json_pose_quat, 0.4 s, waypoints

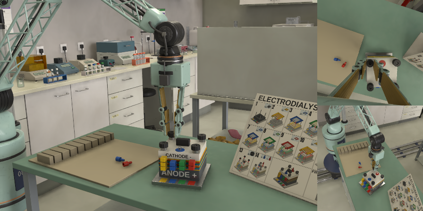R 845 -183 998, 0 1 -100, 96 -28 0, 27. Base. Camera 1005 -1465 1397, -15 96 -23, 99 15 -3
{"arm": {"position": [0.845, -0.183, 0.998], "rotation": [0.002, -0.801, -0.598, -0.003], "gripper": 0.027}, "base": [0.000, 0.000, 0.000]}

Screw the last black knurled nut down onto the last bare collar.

{"arm": {"rotation": [0.001, -0.949, -0.316, -0.003], "gripper": 0.022}}
